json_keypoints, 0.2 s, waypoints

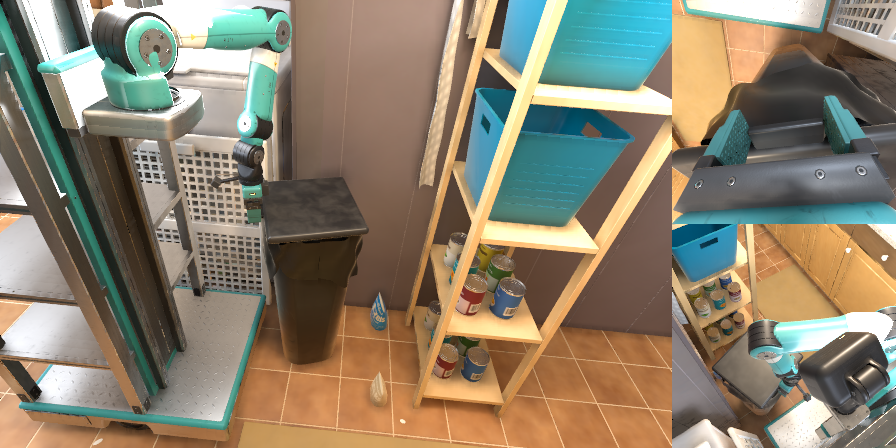R 352 118 680, 0 0 -100, -30 95 0, 80. Camera 635 -811 1340, -3 81 -59, 100 7 6
{"arm": {"points": [352.3, 118.5, 799.9, 367.3, 70.6, 680.0, 336.9, 165.8, 679.8]}}

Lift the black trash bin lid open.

{"arm": {"points": [352.3, 118.4, 810.8, 366.9, 72.1, 690.9, 337.4, 164.3, 690.8]}}
